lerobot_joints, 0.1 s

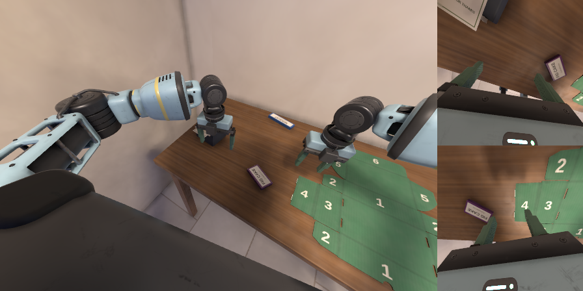R joints -56 147 71 92 100 -74 56, 538 -162 136, 0 7 -100, 0 -100 -7, 60. L joints 104 35 -82 92 84 -91 56, 535 167 131, 0 -5 -100, -1 -100 5, 110. Torso joints 433. Base. Head 20 48. Camera 173 27 542, 63 23 -74, 34 -94 0
{"right_j1.pos": -56.2, "right_j2.pos": 147.0, "right_j3.pos": 71.3, "right_j4.pos": 91.8, "right_j5.pos": 100.4, "right_j6.pos": -73.6, "right_j7.pos": 55.9, "right_grip.pos": 55, "left_j1.pos": 104.3, "left_j2.pos": 34.8, "left_j3.pos": -81.6, "left_j4.pos": 92.3, "left_j5.pos": 84.2, "left_j6.pos": -91.0, "left_j7.pos": 56.3, "left_grip.pos": 100, "t1.pos": 433.1, "forward.pos": 0.0, "left.pos": 0.0, "turn_left.pos": 0.0, "pan.pos": 20.0, "tilt.pos": 47.9}

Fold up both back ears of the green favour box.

{"right_j1.pos": -56.2, "right_j2.pos": 146.8, "right_j3.pos": 71.3, "right_j4.pos": 92.0, "right_j5.pos": 100.4, "right_j6.pos": -73.5, "right_j7.pos": 55.8, "right_grip.pos": 55, "left_j1.pos": 104.4, "left_j2.pos": 34.6, "left_j3.pos": -81.6, "left_j4.pos": 92.3, "left_j5.pos": 84.2, "left_j6.pos": -91.1, "left_j7.pos": 56.4, "left_grip.pos": 100, "t1.pos": 433.1, "forward.pos": 0.0, "left.pos": -2.2, "turn_left.pos": -0.1, "pan.pos": 20.0, "tilt.pos": 47.9}
